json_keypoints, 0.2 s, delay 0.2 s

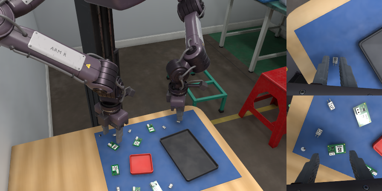R 233 -331 53, -1 -5 -100, 100 -9 0, 54. L 377 -94 36, 11 8 -99, 36 -93 -4, 18. Base. Camera 653 -763 715, -43 64 -63, 83 56 0
{"right": {"points": [233.5, -325.1, 173.2, 195.9, -328.0, 53.5, 269.4, -334.7, 53.3]}, "left": {"points": [363.4, -103.2, 155.2, 383.5, -111.2, 35.6, 370.0, -75.8, 37.0]}, "base": [0.0, 0.0, 0.000]}

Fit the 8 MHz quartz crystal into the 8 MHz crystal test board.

{"right": {"points": [233.7, -325.5, 173.0, 196.1, -328.4, 53.3, 269.6, -335.0, 53.1]}, "left": {"points": [365.5, -109.7, 133.1, 384.6, -113.1, 13.1, 371.1, -77.8, 16.0]}, "base": [0.0, -0.1, 0.000]}
